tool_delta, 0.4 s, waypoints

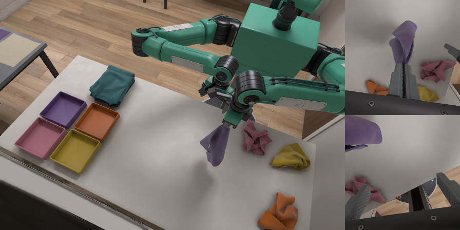R 208 737 496, 0 100 0, -71 0 70, 110. L 226 646 345, 0 100 0, 49 0 87, 2. Base. Camera 1049, 3 86 50, 100 -4 0

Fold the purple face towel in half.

R501500502 L500499502500500500501 B500500500
